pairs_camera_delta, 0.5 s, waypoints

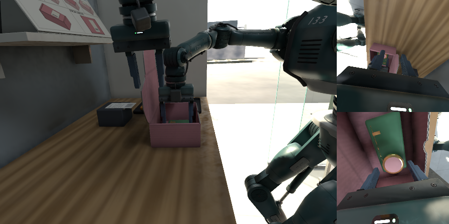R 31 28 664, 5 95 32, 100 -3 -9, 78. L -43 -69 434, 9 86 50, -99 5 10, 44. Base. Camera 303, -5 -95 -32

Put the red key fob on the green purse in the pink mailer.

R: position x=+14 y=-81 z=+89 rotation rx=+0.1 ry=+0.0 rz=+0.0 grip=-10 | L: position x=+0 y=-1 z=+0 | base forward=+0 left=+0 turn_left=+0.0
